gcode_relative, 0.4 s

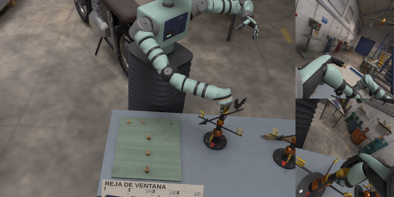R 577 -112 999, -1 0 -100, -11 99 0, 22, tips 13 21 105, 20 56 105, 5 55 105. L 452 120 1322, 13 -94 -31, -99 -13 -3, 81, tips 13 10 103, 18 -89 104, 3 -89 105. Base. Camera 1112 -1195 2124, -52 51 -68, 67 74 4

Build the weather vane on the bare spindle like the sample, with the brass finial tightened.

T1 G91 G1 X-0.3 Y-1.0 Z-0.4 A0.0 B-0.1 C-37.9 S4.2
T1 M100 (thumb) 1.5 20.5 -6.5
T1 M100 (index) -1.3 -6.7 -2.3
T1 M100 (middle) 0.0 -7.3 -3.9
T2 G91 G1 X-0.7 Y-0.4 Z0.3
